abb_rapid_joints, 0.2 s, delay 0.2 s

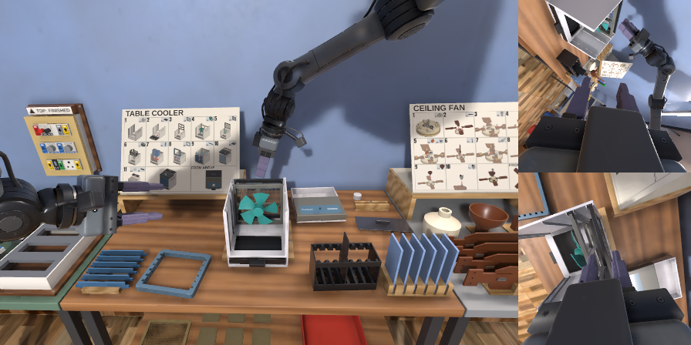R joints 58 17 -93 52 -45 -13 70, 572 -108 219, 19 19 -96, 74 -68 2, 25. L joints 16 54 -45 77 -49 41 114, 404 246 323, 14 -92 -35, 33 -29 90, 44. Torso joints 771. Base. Camera -100 330 608, 76 -48 -44, -55 -83 -3
T_ROB_R: MoveAbsJ [57.6,17.0,-92.9,52.5,-44.9,-12.7,70.5], vmax, fine, tool0;
T_ROB_R: g_MoveTo 24.9;
T_ROB_L: MoveAbsJ [15.8,54.3,-44.5,77.2,-49.4,40.9,114.1], vmax, fine, tool0;
T_ROB_L: g_MoveTo 44.1;
Set_torso [771.2];
Set_base [0.0,0.0,0.0];

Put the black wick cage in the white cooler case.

T_ROB_R: MoveAbsJ [52.1,28.9,-88.2,79.0,-43.6,-33.2,91.4], vmax, fine, tool0;
